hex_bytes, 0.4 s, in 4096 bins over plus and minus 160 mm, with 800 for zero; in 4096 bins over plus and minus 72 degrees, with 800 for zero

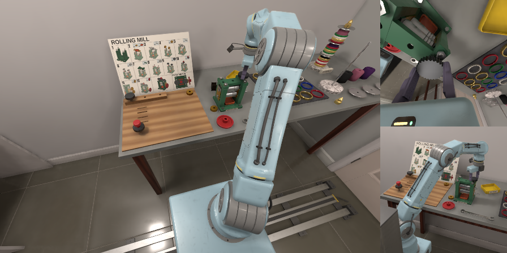R 265 382 658, 0 100 0, 34 0 94, 48. Base. Camera 557, 0 78 63, 100 0 0

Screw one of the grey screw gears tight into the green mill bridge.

72579E803801803D3176C800800800
